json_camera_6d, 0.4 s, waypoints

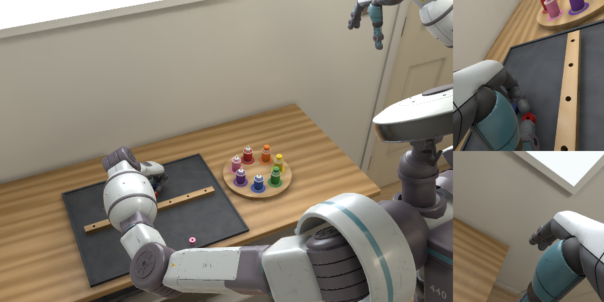R 433 -365 1591, -1 76 65, -36 -60 71, 119, tips 21 -14 152, 30 130 154, 6 130 155. L -251 150 1776, -1 77 64, -51 55 -66, 4, tips 24 -39 133, 27 -73 135, 9 -54 85. Camera 1272, 1 -77 -64
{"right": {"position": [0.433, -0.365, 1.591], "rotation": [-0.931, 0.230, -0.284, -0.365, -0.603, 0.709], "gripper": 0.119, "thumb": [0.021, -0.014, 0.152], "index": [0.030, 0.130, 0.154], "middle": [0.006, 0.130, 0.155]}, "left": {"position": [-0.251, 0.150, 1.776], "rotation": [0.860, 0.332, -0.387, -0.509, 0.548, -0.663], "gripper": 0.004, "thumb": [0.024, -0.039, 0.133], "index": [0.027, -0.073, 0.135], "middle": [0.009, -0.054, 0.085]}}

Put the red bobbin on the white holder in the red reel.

{"right": {"position": [0.433, -0.365, 1.591], "rotation": [-0.930, 0.232, -0.287, -0.369, -0.602, 0.708], "gripper": 0.119, "thumb": [0.021, -0.014, 0.152], "index": [0.030, 0.130, 0.154], "middle": [0.006, 0.130, 0.155]}, "left": {"position": [-0.228, 0.099, 1.750], "rotation": [0.863, 0.330, -0.383, -0.506, 0.550, -0.665], "gripper": 0.000, "thumb": [0.025, -0.043, 0.132], "index": [0.027, -0.069, 0.134], "middle": [0.009, -0.055, 0.081]}}
